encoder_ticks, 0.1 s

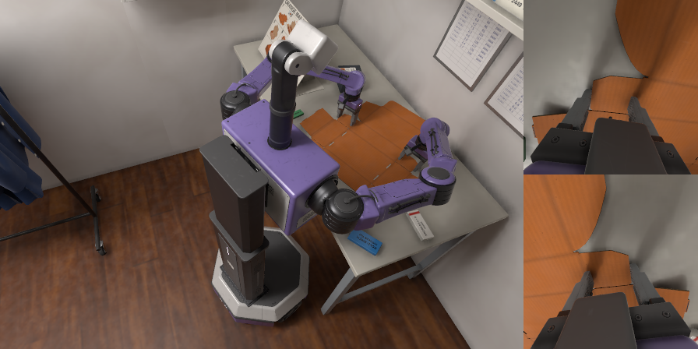R joints 92 27 70 62 -51 -85 53, 627 -184 16, 0 7 -100, 7 -100 -7, 65. L joints 91 28 72 70 -55 -85 69, 603 151 15, 0 -7 -100, 7 -100 7, 65. Torso joints 700. Base. Camera -363 -432 1086, 36 44 -82, 79 -62 1
3091,2350,2840,2749,1471,1082,2649,65,3084,2361,2870,2842,1417,1084,2831,65,700,0,0,2048

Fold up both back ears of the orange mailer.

3103,2337,2845,2753,1463,1045,2688,64,3095,2340,2873,2830,1426,1045,2858,64,700,0,0,2048
